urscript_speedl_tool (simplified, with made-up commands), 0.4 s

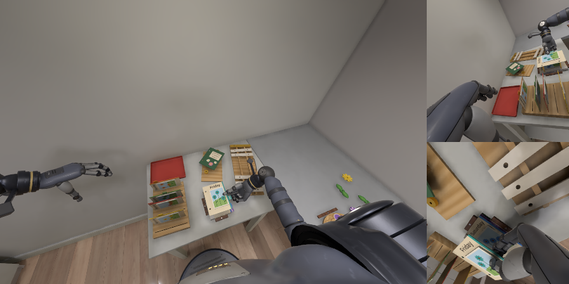R 59 693 284, -95 11 -29, 11 99 2, 0, tips 16 38 124, 23 54 125, 7 53 126, -10 43 56, -22 42 51. L -434 489 234, 23 97 8, -64 21 -74, 96, tips 15 12 123, 21 -106 124, 4 -106 125, -13 -107 122, -28 -104 102. Base. Camera 771, 0 74 68, 100 0 0

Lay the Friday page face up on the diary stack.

right: speedl(in_tool([0.004, -0.003, -0.001, -0.07, -0.07, -0.04]), a=5)
right: rq_move(255)
right: set_thumb([0.000, 0.000, 0.000])
right: set_index([0.000, 0.000, 0.000])
right: set_middle([0.000, 0.000, 0.000])
right: set_ring([0.000, 0.000, 0.000])
right: set_little([0.000, 0.000, 0.000])
left: speedl(in_tool([0.000, 0.000, 0.000, 0.00, 0.00, 0.00]), a=5)
left: rq_move(0)
left: set_thumb([0.000, 0.000, 0.000])
left: set_index([0.000, 0.000, 0.000])
left: set_middle([0.000, 0.000, 0.000])
left: set_ring([0.000, 0.000, 0.000])
left: set_little([0.000, 0.000, 0.000])
set_base([0.000, 0.000, 0.000])
